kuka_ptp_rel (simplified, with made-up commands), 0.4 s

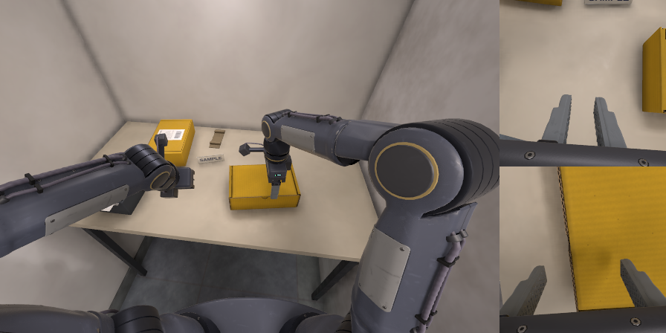R joints -36 33 -17 90 -10 66 -67, 465 -72 119, 0 0 -100, 100 5 0, 80. L joints -54 0 -39 122 -44 40 43, 428 200 160, 50 3 -86, 5 -100 0, 24. Torso joints 435. Base. Head 0 46. Camera 53 1 630, 69 0 -72, 0 -100 0

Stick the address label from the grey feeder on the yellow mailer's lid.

R: PTP_REL {A1 0.01, A2 -0.21, A3 0.03, A4 0.06, A5 -0.07, A6 0.15, A7 0.00}
